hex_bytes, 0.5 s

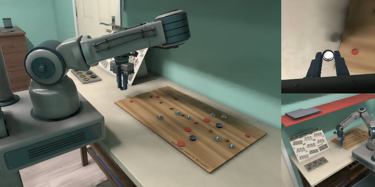R -80 424 978, 1 100 -1, 79 -1 -61, 24. Base. Camera 484, 1 43 90, 100 -2 0

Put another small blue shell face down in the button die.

8EA2247F880B8046ADD2C800800800
